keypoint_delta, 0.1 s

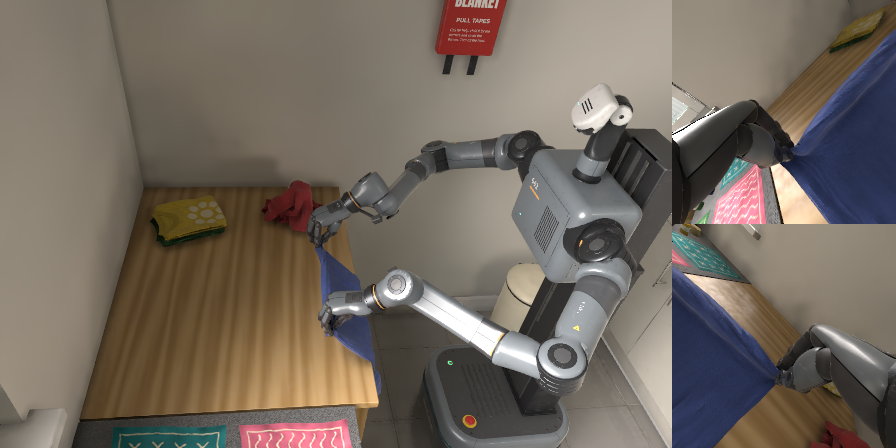R 28 1010 1104, -24 97 -4, -91 -24 -33, 0, tips 16 41 124, 24 50 125, 6 52 126, -13 48 121. L 69 1012 815, -24 97 -3, 97 23 -8, 0, tips 15 -40 124, 24 -53 126, 6 -53 125, -13 -47 121. Base. Camera 1156, 5 65 76, 100 -8 0

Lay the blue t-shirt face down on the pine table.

R495503500503500500503501500t507535482i498481490m500485492r499501500 L496503499501501500501501500t507464482i498522490m500511494r500500500 B545500500
